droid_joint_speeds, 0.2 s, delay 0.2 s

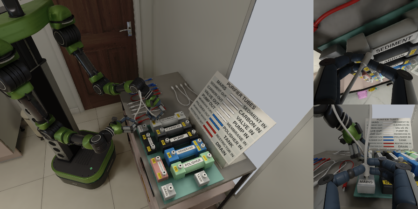R joints 9 2 104 86 -86 11, 607 -93 973, 80 60 2, 59 -80 9, 4, tips 0 -9 124, 12 11 130, -12 12 131. L joints -19 28 92 -7 -61 -146, 712 -19 937, 30 -36 -88, 95 16 26, 4, tips 0 11 128, 12 -12 131, -12 -9 131. Torso joints 549. Base. Camera 870 -717 1757, -16 70 -70, 97 23 1

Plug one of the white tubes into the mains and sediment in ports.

[0.00, -0.01, 0.01, 0.00, 0.00, 0.00, 1.00, 0.000, 0.000, 0.000, 0.000, 0.000, 0.000, 0.000, 0.000, 0.000, 0.00, -0.01, 0.01, 0.00, -0.01, 0.00, 1.00, 0.000, 0.000, 0.000, 0.000, 0.000, 0.000, 0.000, 0.000, 0.000, 0.000, 0.000, 0.000, 0.00]
